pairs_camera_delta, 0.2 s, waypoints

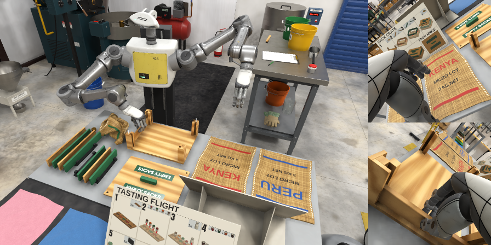R -252 30 1386, 2 82 58, 95 16 -26, 5, tips 17 39 134, 25 60 136, 7 60 135, -11 60 131. L 273 -125 1254, -3 80 60, 27 -57 78, 104, tips 9 10 133, 25 -112 135, 6 -113 135, -11 -113 131. Base. Camera 918, 2 -80 -60

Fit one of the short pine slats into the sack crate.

R: position x=+0 y=+1 z=+2 rotation rx=+0.0 ry=+0.0 rz=+0.0 grip=-5 thumb thumb_x=-3 thumb_y=+19 thumb_z=-7 index index_x=-2 index_y=-11 index_z=-4 middle middle_x=+0 middle_y=-4 middle_z=-2 ring ring_x=+0 ring_y=-3 ring_z=-1 | L: position x=+0 y=+0 z=+0 rotation rx=+0.0 ry=+0.0 rz=+0.1 | base forward=+0 left=+0 turn_left=+0.0
